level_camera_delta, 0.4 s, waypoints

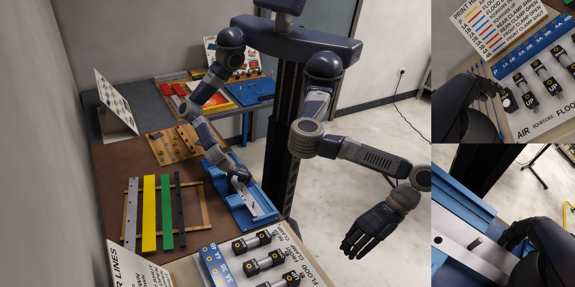R 89 987 1017, -1 100 -2, 92 1 38, 58, tips 15 10 125, 24 83 125, 7 83 125, -10 43 56, -22 42 51. L 395 741 535, 0 100 0, 91 0 41, 96, tips 15 12 123, 21 -106 124, 4 -106 125, -13 -107 122, -28 -104 102. Base. Camera 1014, -1 60 80, 100 1 0

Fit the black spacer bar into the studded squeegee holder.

R500500500500500500509t500495500i500505500m499505500r500498507l501498506 L500500500 B500500500
